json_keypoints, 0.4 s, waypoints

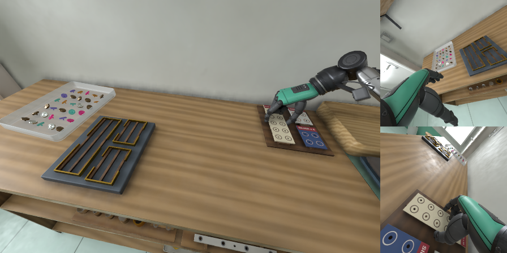R 581 -364 24, 1 1 -100, 28 96 2, 36, tips 15 12 125, 15 83 126, 6 44 72, -10 40 65, -21 39 58. L 333 396 201, 0 0 -100, -100 0 0, 96, tips 15 12 123, 21 -106 124, 4 -106 125, -13 -107 122, -28 -104 102. Base. Head -6 26. Camera 222 -10 355, 72 -9 -69, -10 -99 3
{"right": {"points": [579.6, -365.5, 143.8, 572.9, -390.7, 23.4, 588.4, -336.9, 24.3], "thumb": [14.9, 12.3, 124.7], "index": [15.1, 83.0, 126.0], "middle": [6.1, 43.5, 72.3], "ring": [-9.7, 40.4, 64.5], "little": [-21.2, 39.2, 58.2]}, "left": {"points": [333.7, 395.6, 320.7, 275.2, 396.0, 200.9, 391.2, 396.0, 200.4], "thumb": [15.0, 12.0, 123.1], "index": [21.1, -105.7, 124.2], "middle": [4.0, -106.2, 125.3], "ring": [-12.6, -106.9, 121.5], "little": [-28.1, -104.4, 102.2]}, "base": [0.0, 0.0, 0.000], "head": [-0.105, 0.455]}

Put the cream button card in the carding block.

{"right": {"points": [580.0, -360.4, 162.6, 574.6, -378.3, 42.4, 585.5, -339.0, 42.9], "thumb": [14.9, 16.9, 124.2], "index": [15.1, 80.0, 125.0], "middle": [6.1, 43.4, 69.4], "ring": [-9.7, 40.2, 61.6], "little": [-20.7, 39.7, 55.2]}, "left": {"points": [333.0, 395.7, 320.3, 275.0, 395.6, 200.3, 391.0, 395.5, 200.2]}, "base": [0.2, -0.3, 0.001]}
